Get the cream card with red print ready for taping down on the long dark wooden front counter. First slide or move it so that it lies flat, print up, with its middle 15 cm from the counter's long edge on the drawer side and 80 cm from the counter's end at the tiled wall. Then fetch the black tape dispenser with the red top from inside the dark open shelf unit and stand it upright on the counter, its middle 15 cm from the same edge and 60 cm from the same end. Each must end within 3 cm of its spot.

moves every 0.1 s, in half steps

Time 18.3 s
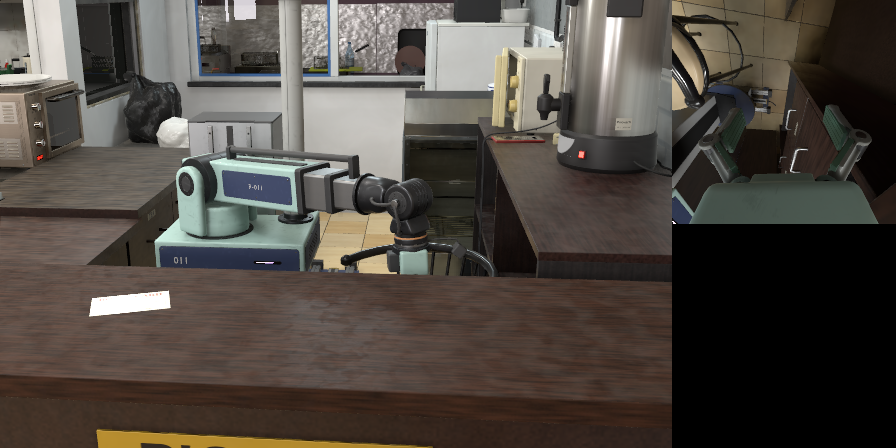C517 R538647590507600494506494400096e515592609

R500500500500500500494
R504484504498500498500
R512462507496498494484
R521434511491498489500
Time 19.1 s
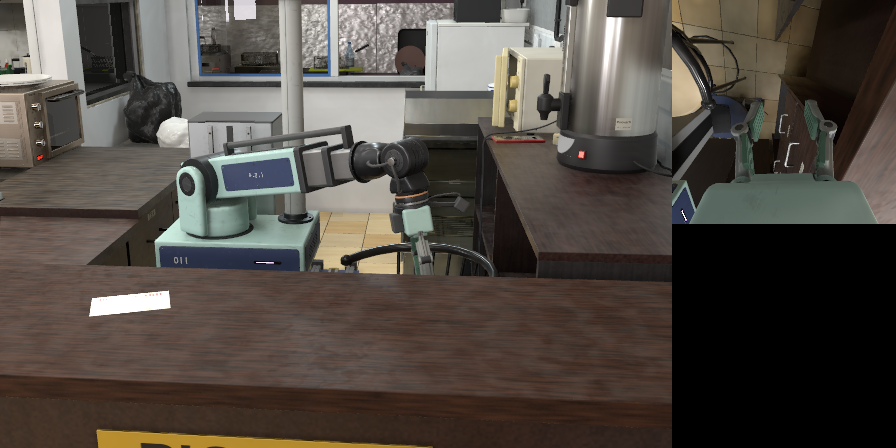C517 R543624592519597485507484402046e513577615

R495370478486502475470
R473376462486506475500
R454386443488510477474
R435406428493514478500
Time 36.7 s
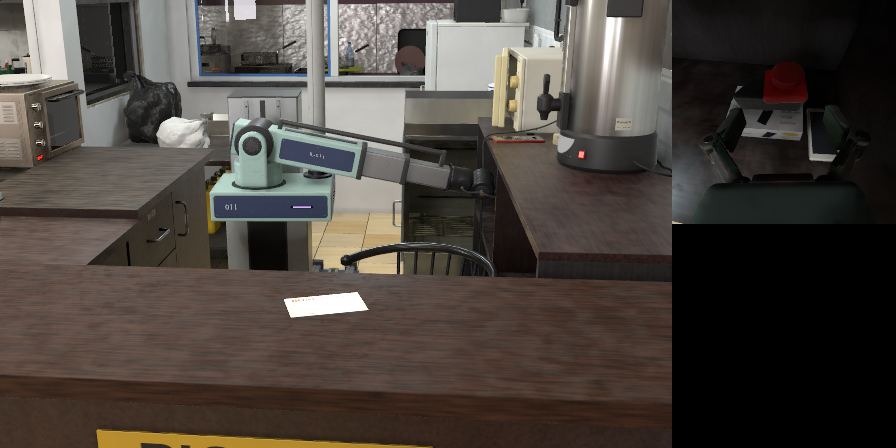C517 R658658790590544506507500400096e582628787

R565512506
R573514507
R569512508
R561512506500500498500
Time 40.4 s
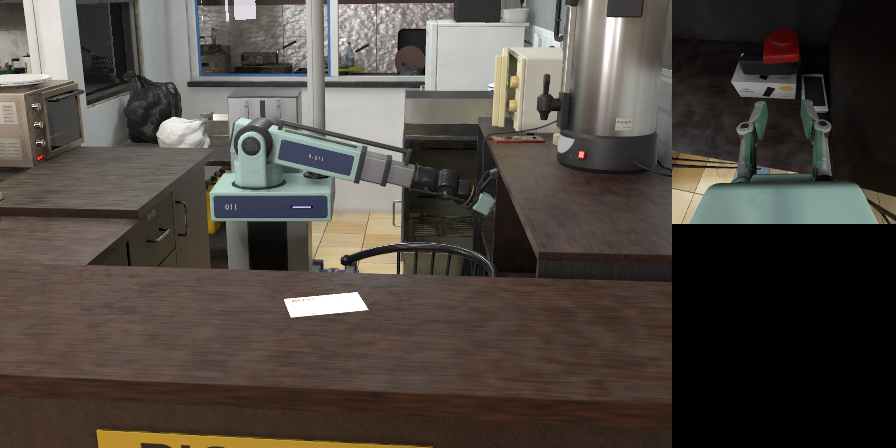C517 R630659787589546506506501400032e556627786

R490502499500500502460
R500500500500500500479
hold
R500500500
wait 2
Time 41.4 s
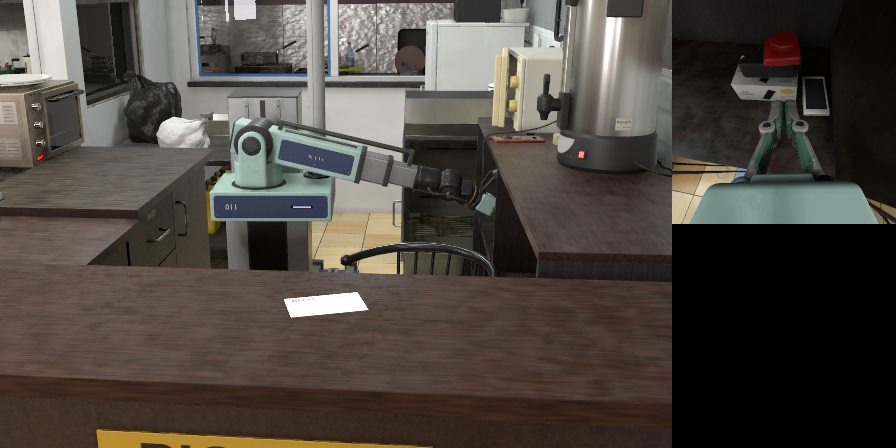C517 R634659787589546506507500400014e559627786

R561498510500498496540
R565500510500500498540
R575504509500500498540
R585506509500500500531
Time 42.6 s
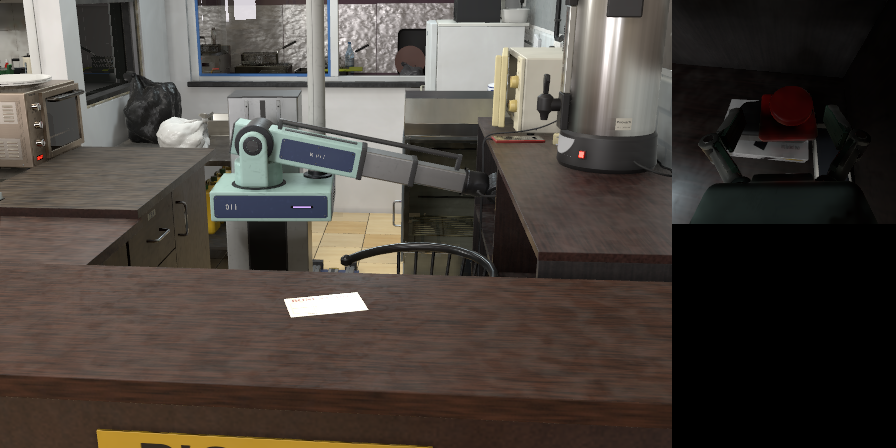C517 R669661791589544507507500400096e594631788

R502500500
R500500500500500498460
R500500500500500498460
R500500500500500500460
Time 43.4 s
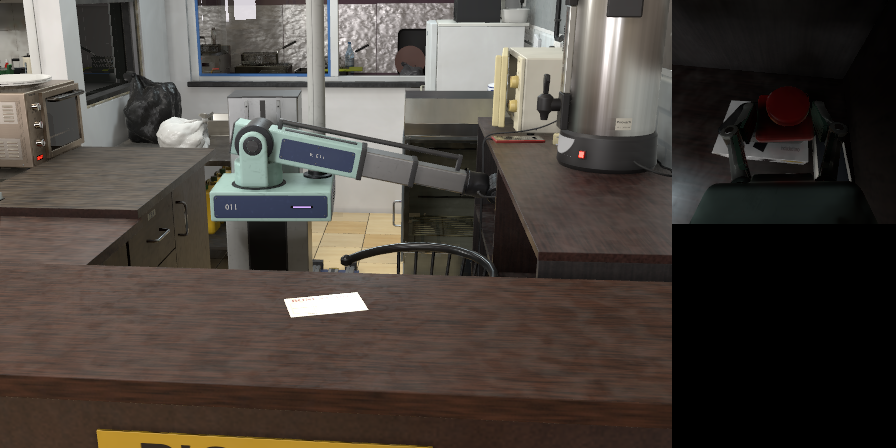C517 R669661791590543506507500400069e594632788

R500494500500500502490
R500488500
R500482500
R500482500
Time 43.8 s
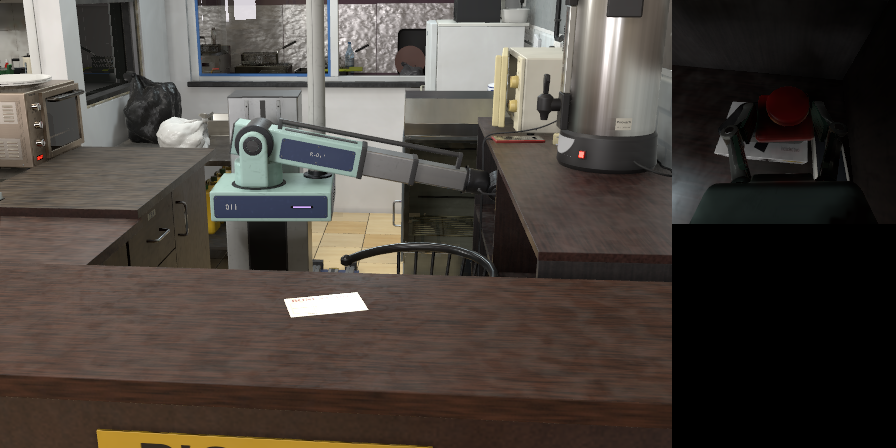C517 R669660791589544506507500400069e594630788

hold
hold
hold
R478498499
R456500497
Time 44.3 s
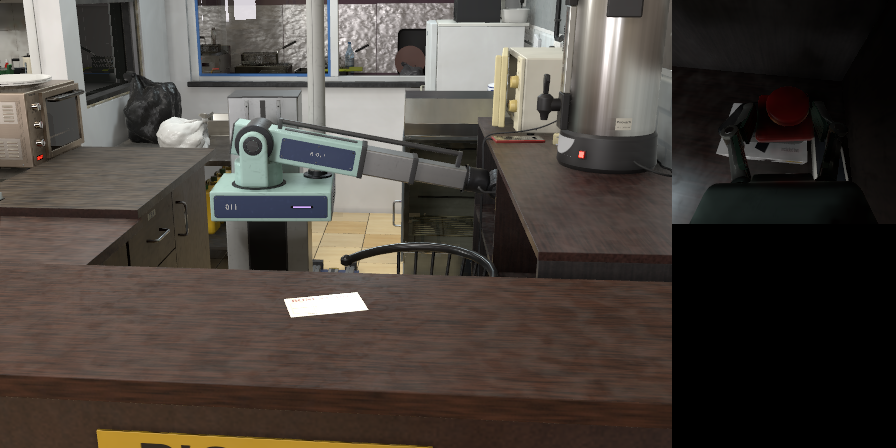C517 R669659791589544506507500400069e593629788

R429500495
R413500492500498500500
R401500492
R395500493500500502500
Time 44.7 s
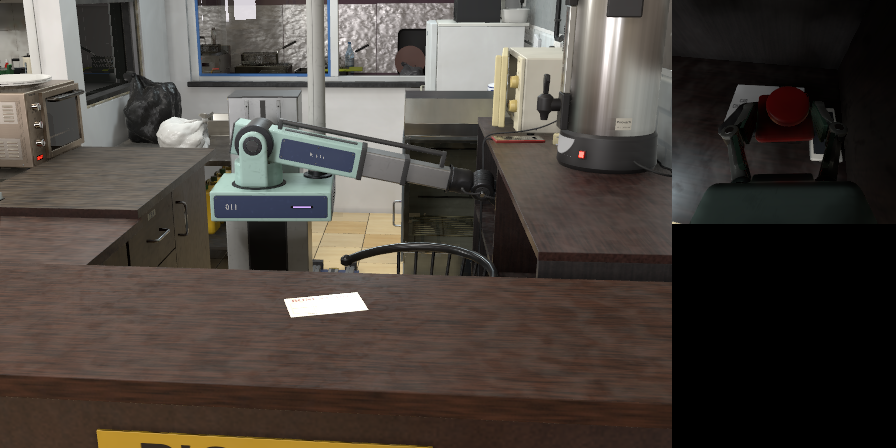C517 R655659790589544507508500400069e580629787

R393498493500500502500
R393498493
R393498493500500504500
R391500493498500506500
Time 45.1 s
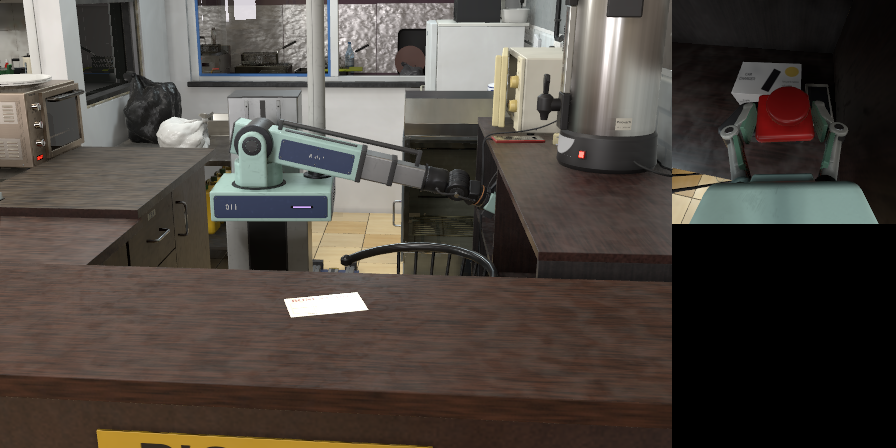C517 R636659789589545507508500400069e561627786

R389504491499500512500
R387508487499502518500
R385512483500504526500
R386510477498504530500
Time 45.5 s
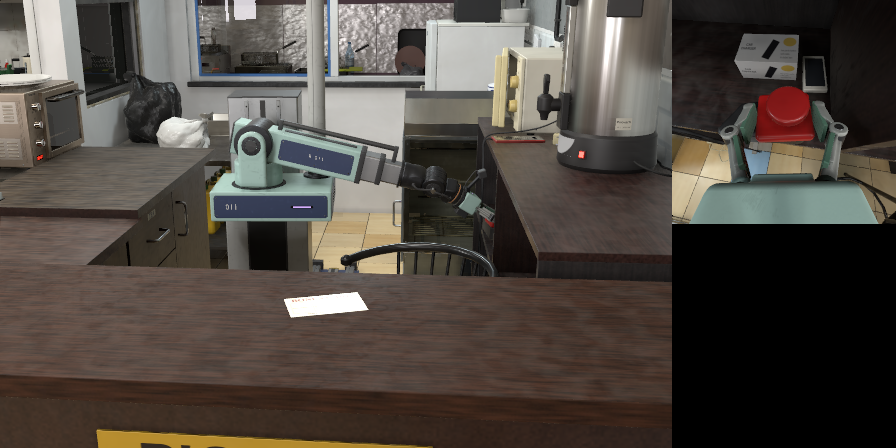C517 R617660787584554506507500400069e545624786

R393490465498506532500
R409466450498508530500
R438434434500510524500
R463410426499510518500
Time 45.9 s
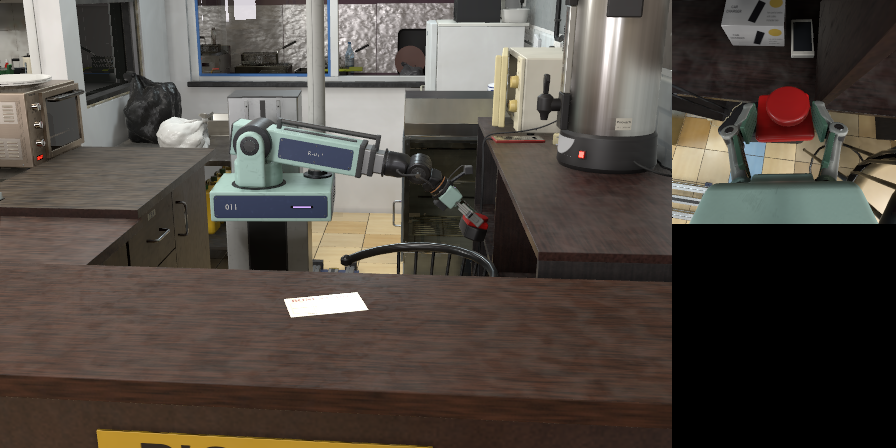C517 R600655779574568502503500400069e534614781

R477396421501510512500
R477390421501510510500
R471390422501510510500
R467390422501510508500
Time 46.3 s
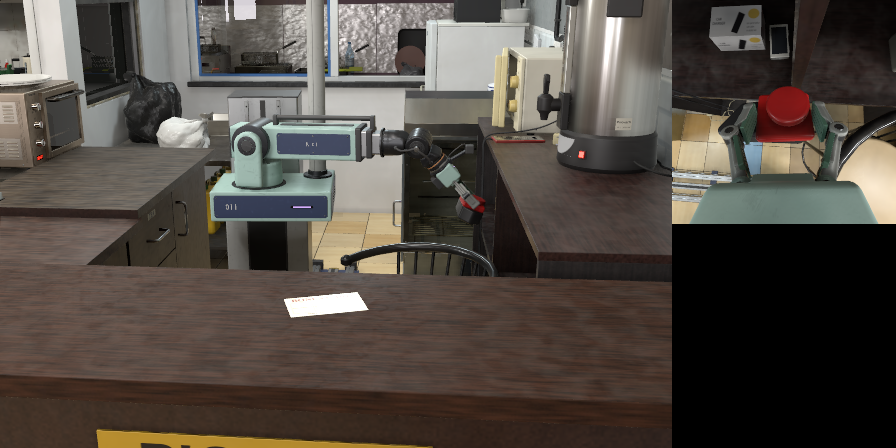C517 R596637766568573499497501400069e532597772

R464396416499512508500
R464402410498514506500
R466410402498516504500
R467418394500516502500
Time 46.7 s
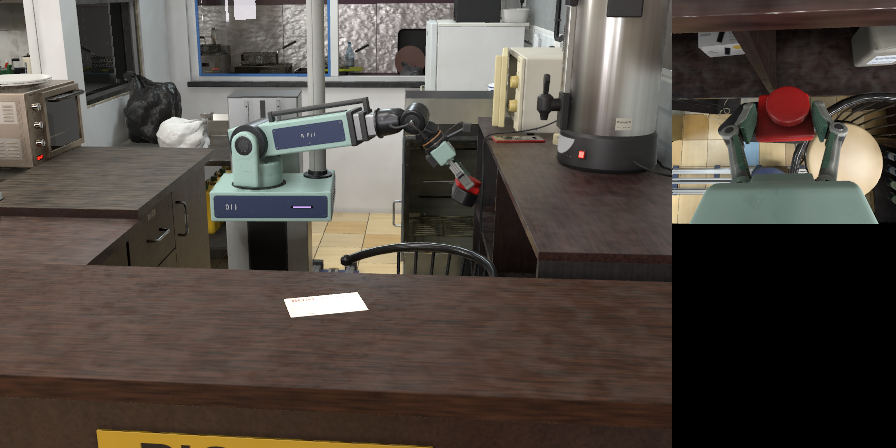C517 R590622753565576494491500400069e529582763

R471426388500518500500
R472432382498520498500
R474440377498520496500
R472448374498522496500
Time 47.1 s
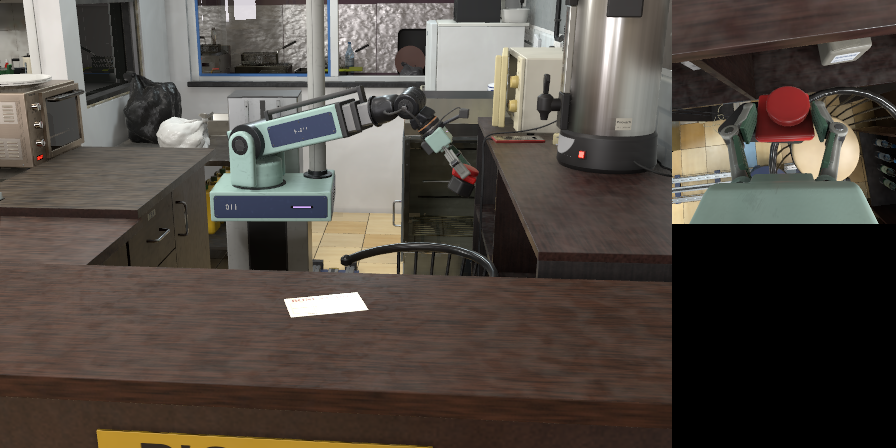C517 R584608731564576486479500402069e526572750

R471454370498522496500
R470458370498522494500
R468460370498522494500
R468462370498520494500
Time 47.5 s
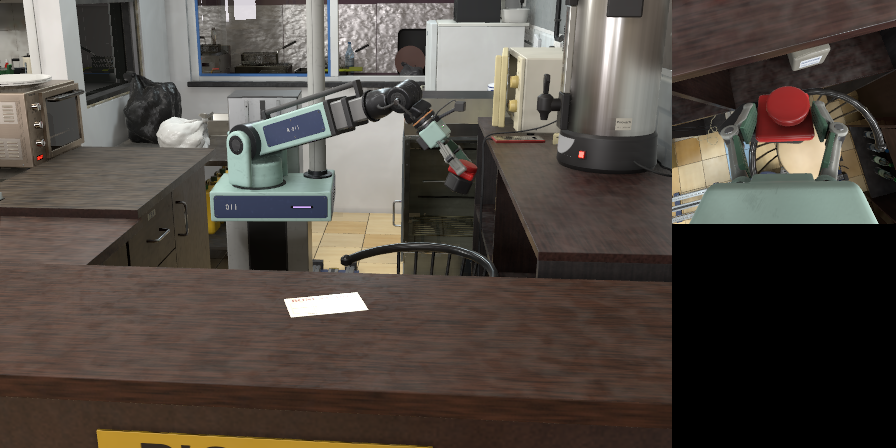C517 R578601708564574478467500406069e523567735

R468462370496520494500
R470462370496520494500
R470464370496520494500
R471466370495520492500
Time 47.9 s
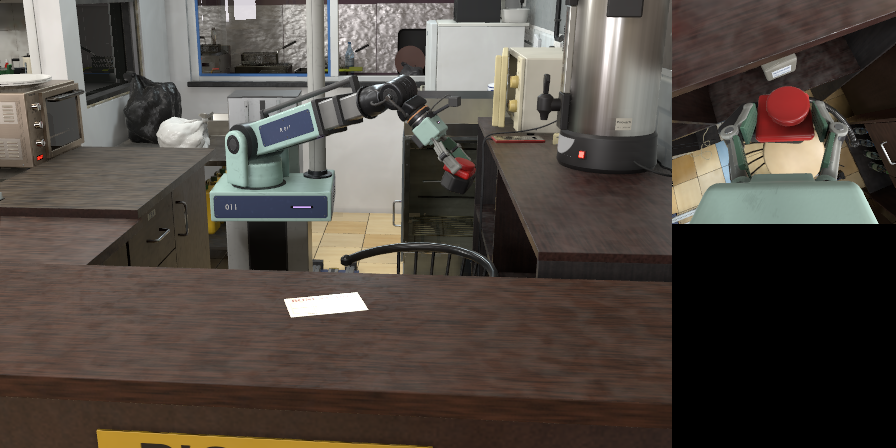C517 R573595686563571469456500410069e520563720

R473468367495518492500
R475470367495518492500
R477472367496518494500
R479476367494518494500
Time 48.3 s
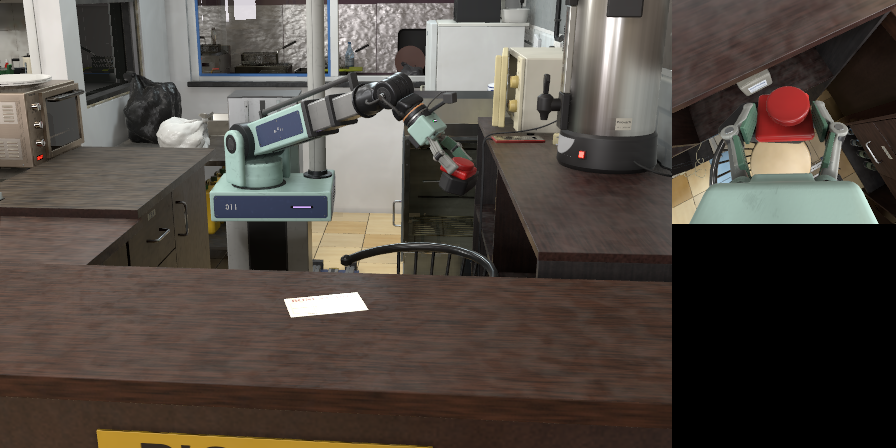C517 R568590663562568461447500415069e518559703

R481478365494516494500
R483480365493514492500
R483484365493514492500
R485486365493514492500
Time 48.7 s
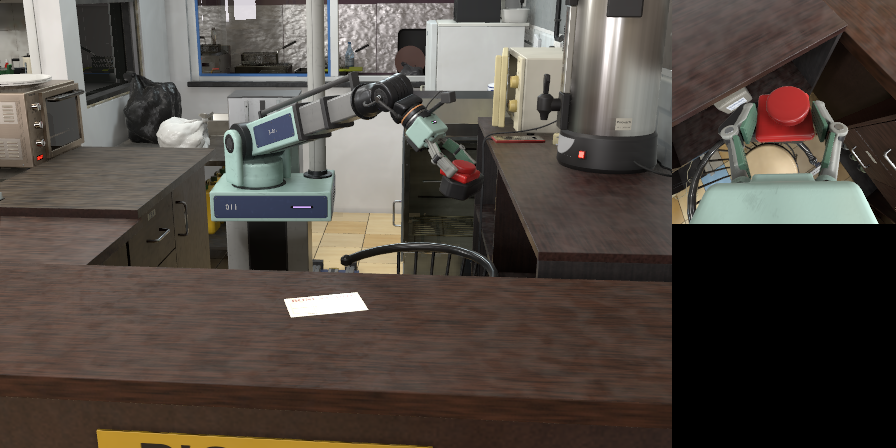C517 R565586639561564453439499420069e517558686

R487490363493514492500
R489492362493512492500
R487496363493512492500
R485498365494512494500
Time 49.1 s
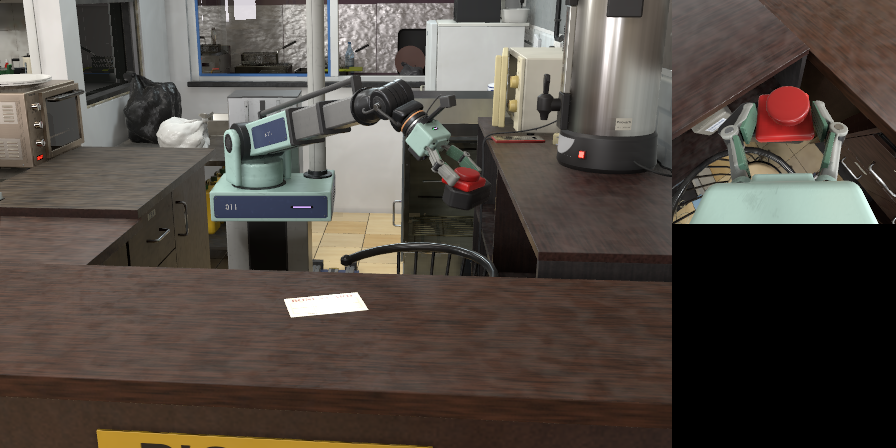C517 R563585615560559446434499425069e517558667

R481500365494512494500
R479500365494512494500
R475502365493512492500
R471504368493512492500
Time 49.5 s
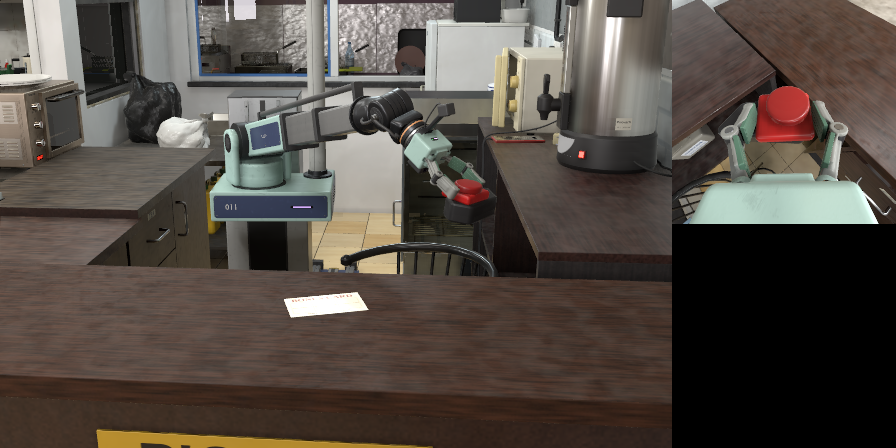C517 R560585591558555440428499430069e516560647

R467506368493512492500
R463506368494512494500
R461508368494512494500
R458510370494512494500
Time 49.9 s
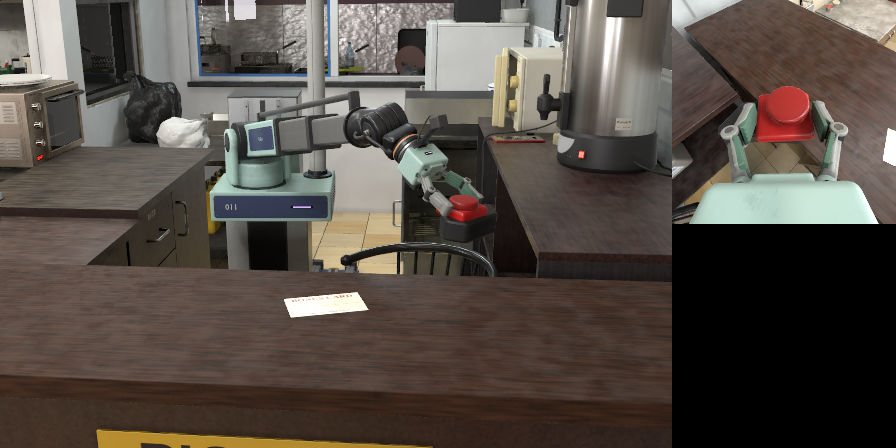C517 R555586571556551435424499435069e513563628

R456510373493512492500
R454516375493512492500
R456528379494510494500
R461540388494508496500
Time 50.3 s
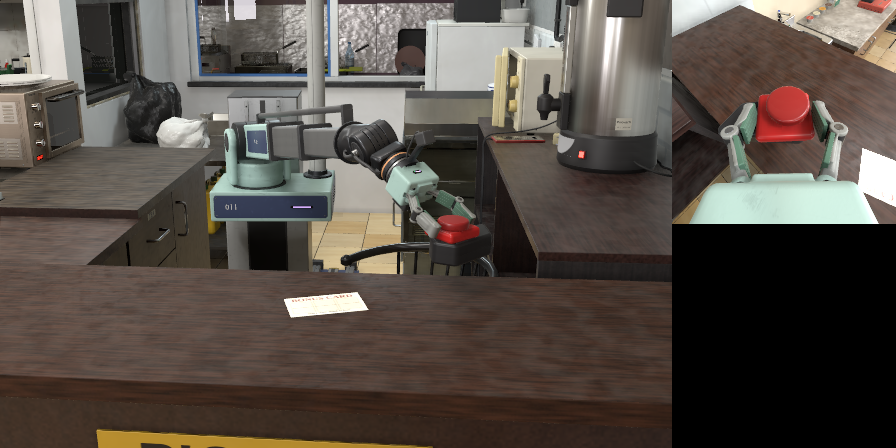C517 R547590546553546429420500441069e508568610

R470548406496506496500
R479554425
R487550447
R490544465
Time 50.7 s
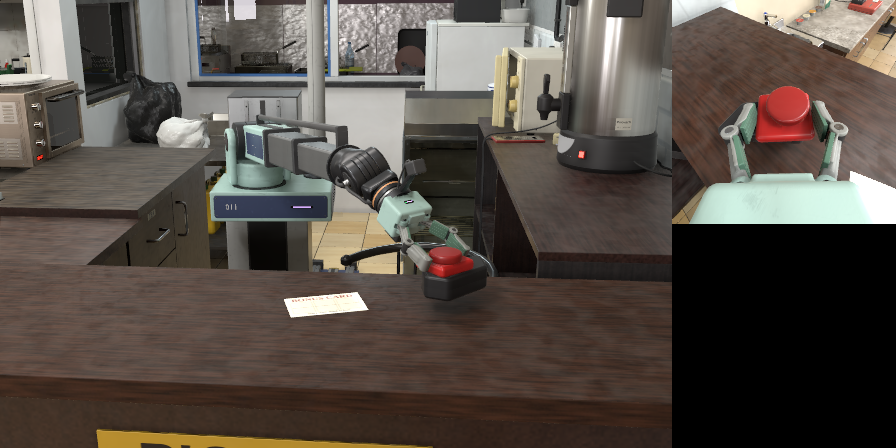C517 R542599531552544426418500443069e505577597

R495528480
hold
hold
hold
hold
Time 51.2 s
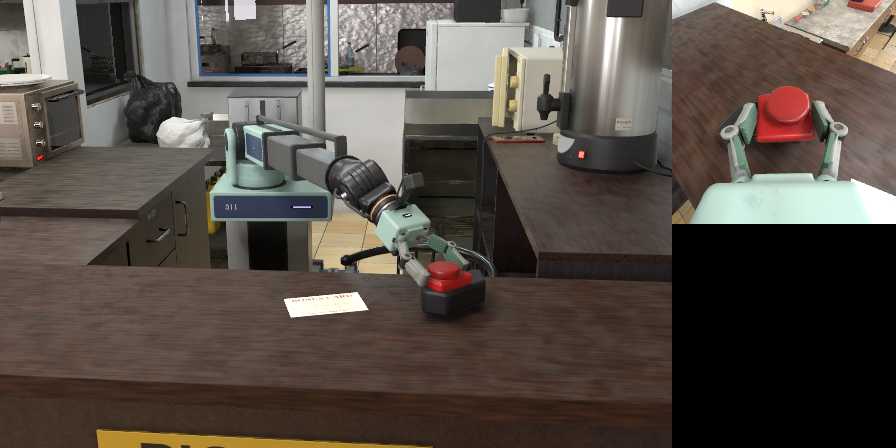C517 R541602529552544426418500443069e505580595

R500504502
R498508504
R498510504
R496512502
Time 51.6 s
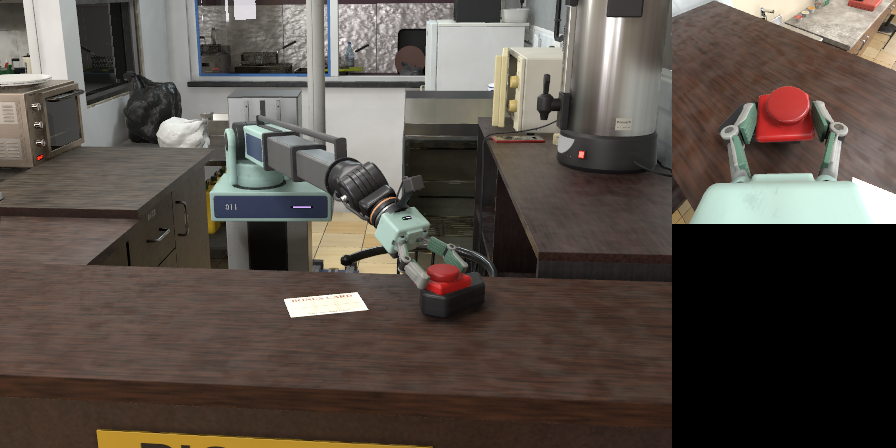C517 R541603529552544426418500443069e504581595

R498512502
R498512500
R500498500
hold
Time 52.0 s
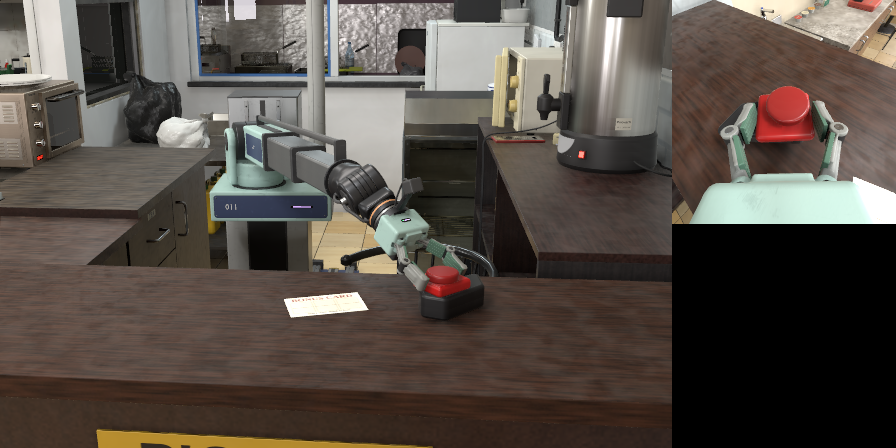C517 R541604529552543426418500443069e504582595

hold
hold
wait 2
R500500502500500500527
hold
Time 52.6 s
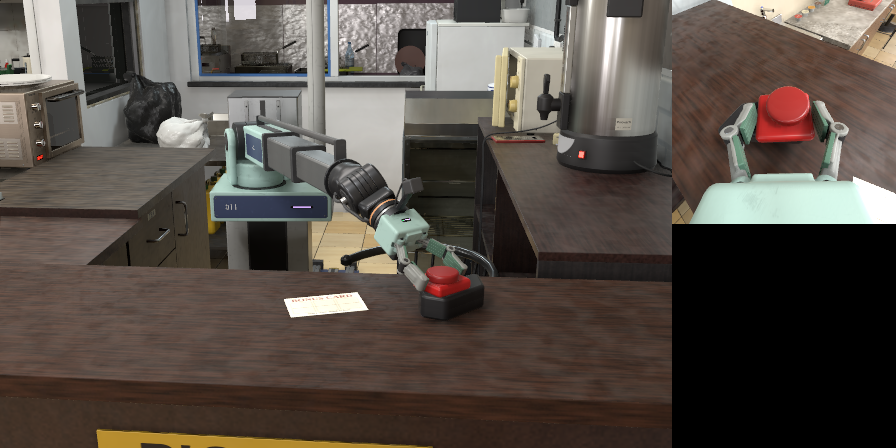C517 R541604529552544426418500443075e504582595

hold
hold
R498500500
R493486509
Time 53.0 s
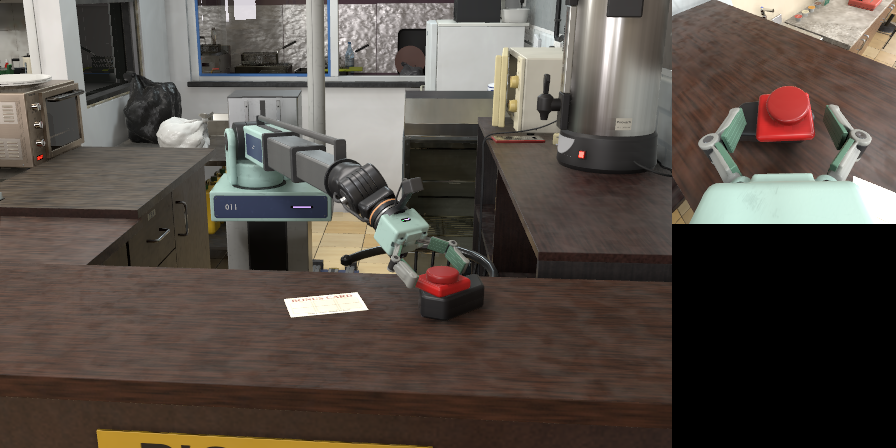C517 R541604529552544426418500443096e504582595

R485468521
R476450536504500504500
R467438546508500505500
R460428557515500511500
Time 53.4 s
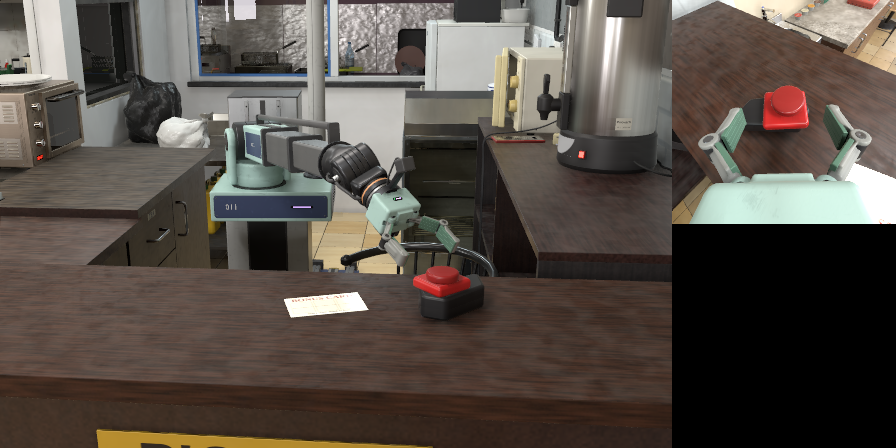C517 R538597534551546427418500443096e501574600

R454422563521500515500
R452420567523500517500
R454424565523500517500
R460434559521500515500
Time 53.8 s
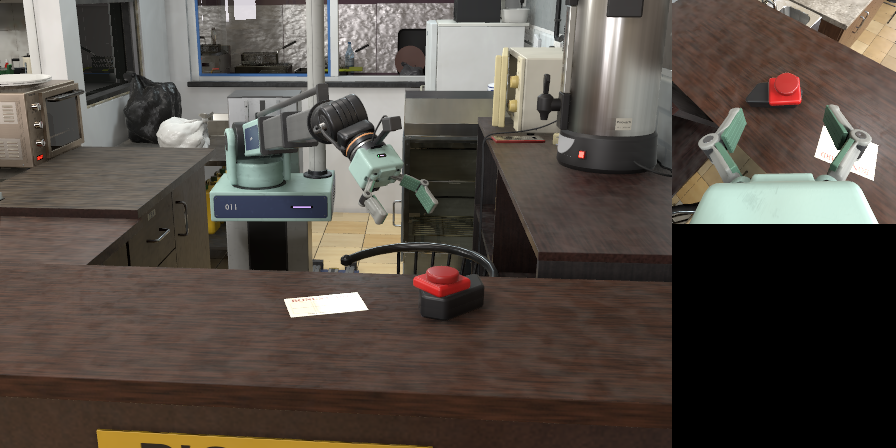C517 R529582547546560435418500443096e496556607

R467444548519500513500
R478464531
hold
R496496504502500502500
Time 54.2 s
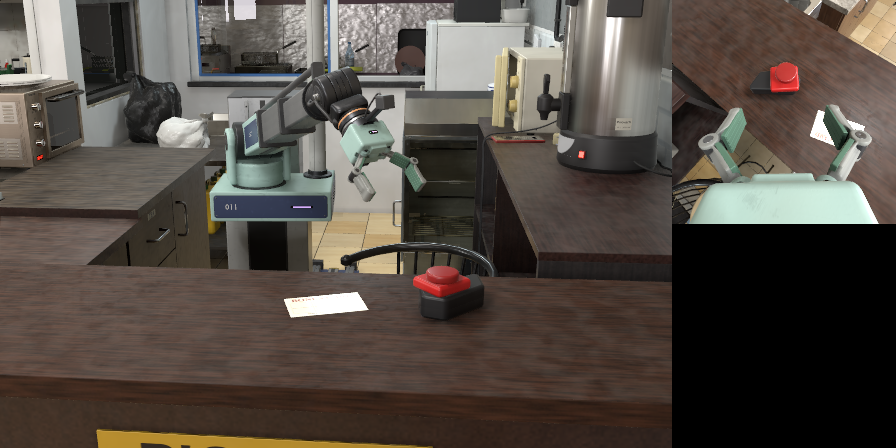C517 R525576552543567439418500443096e494545610

R500500500
hold
hold
hold
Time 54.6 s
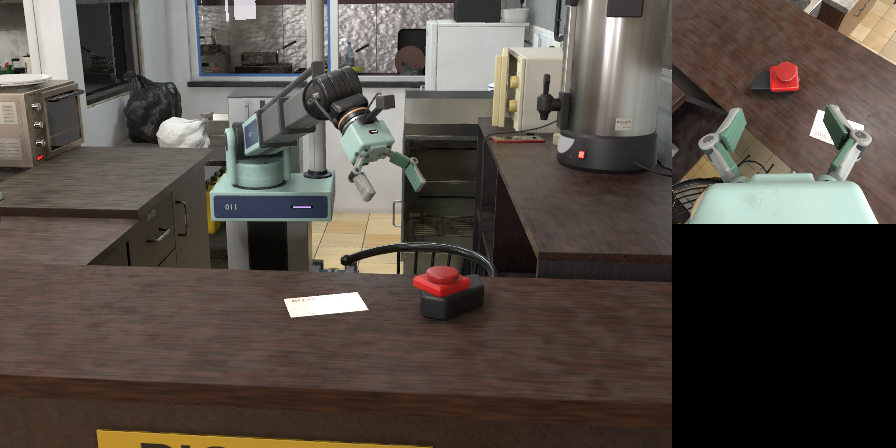C517 R525576552542567439418500443096e494545610

hold
hold
hold
hold
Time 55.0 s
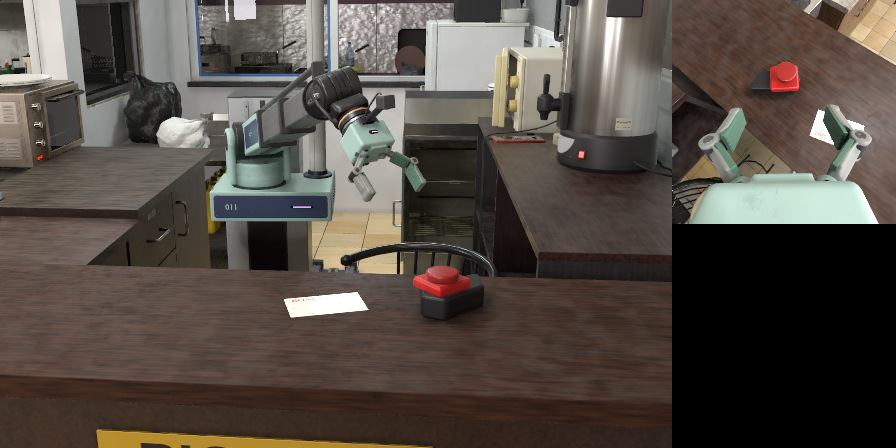C517 R525576552543567439418500443096e494545610

done
